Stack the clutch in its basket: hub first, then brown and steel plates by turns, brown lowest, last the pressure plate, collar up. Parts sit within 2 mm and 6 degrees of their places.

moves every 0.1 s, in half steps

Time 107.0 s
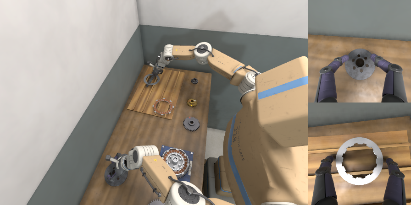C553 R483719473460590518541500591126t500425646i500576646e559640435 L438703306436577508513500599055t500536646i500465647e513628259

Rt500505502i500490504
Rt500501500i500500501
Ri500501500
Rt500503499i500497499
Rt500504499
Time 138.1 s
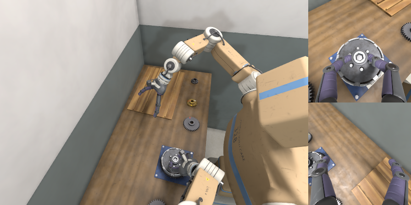C553 R481670376445577468449500586126t500418641i500582642e562618433 L515706316461576552580500561039t500528646i500472646e513619247

Lt500505500i500496500
L501496498t500509500i500491500
L503480497i500493500
L501460496t500504500
L488444490
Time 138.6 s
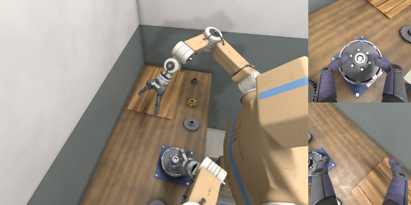C553 R481670376445577468449500586126t500418641i500582642e562618433 L515701316461576552580500561055t500536646i500465646e514616246

L466436481e515458434
L446436471
L431442464
L423446460
L422450462
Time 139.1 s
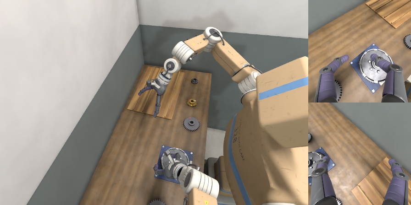C553 R481670376445577468449500586126t500418641i500582642e562618433 L498686308461576552580499561055t500536646i500464646e518609224

L432458465
L440462469499500502500
L451468474
L463476479
L475482486
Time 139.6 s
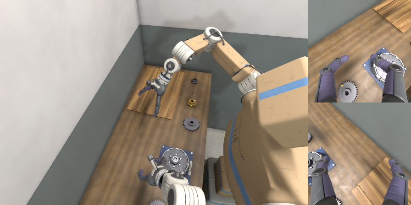C553 R481670376445577468449500586126t500418641i500582642e562618433 L484678301461577551580500560055t500536646i500464646e522610213

L484486491
L493492496
hold
hold
hold
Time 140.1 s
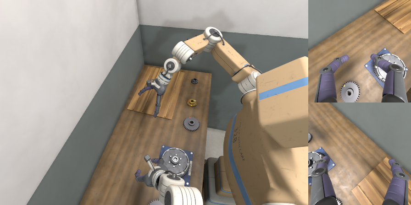C553 R481670376445577468449500586126t500418641i500582642e562618433 L482677300461577551580500560055t500536646i500464646e522610212

hold
hold
hold
hold
hold
